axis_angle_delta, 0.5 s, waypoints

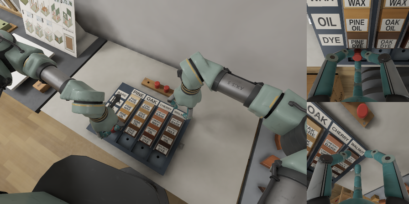R 502 -127 88, 0 0 -100, 5 -100 0, 39, tips 0 -27 146, 24 14 146, -24 14 146. L 338 119 51, 1 0 -100, 35 -94 0, 20, tips 0 17 146, 16 -9 146, -15 -9 146. Base. Camera 212 -118 655, 43 17 -88, 34 -94 -2

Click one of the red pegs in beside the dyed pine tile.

right position: 9.1 9.0 -0.6; rotation: -0.02 -0.01 -1.00 39.8; gripper: 4.0; thumb: 0.0 0.0 0.0; index: 0.0 0.0 0.0; middle: 0.0 0.0 0.0
left position: 0.0 0.1 -1.5; rotation: -0.33 0.94 -0.03 0.9; gripper: 0.5; thumb: 0.0 -2.4 -1.4; index: -2.8 1.8 -2.1; middle: 2.7 1.7 -2.0
base: 0.0 0.0 0.0
